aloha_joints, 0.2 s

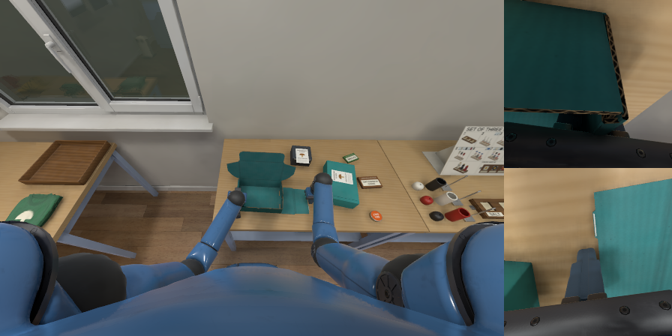R joints 14 11 75 -2 -86 -15, 489 -327 13, 0 -3 -100, -1 100 -3, 0. L joints -24 2 84 -17 -61 24, 518 83 23, 49 6 -87, 7 99 11, 18. Torso joints 825. Base. Head 0 55. Camera 99 1 890, 57 0 -82, 0 -100 0
[-0.421, 0.028, 1.465, -0.302, -1.060, 0.414, 0.19, 0.250, 0.200, 1.310, -0.031, -1.500, -0.255, 0.00, 0.825, 0.000, 0.000, 0.000, 0.001, 0.961]

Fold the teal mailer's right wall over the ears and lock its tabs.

[-0.432, 0.035, 1.425, -0.346, -1.031, 0.448, 0.17, 0.238, 0.205, 1.301, -0.031, -1.497, -0.243, 0.00, 0.824, 0.000, 0.000, 0.000, 0.001, 0.961]
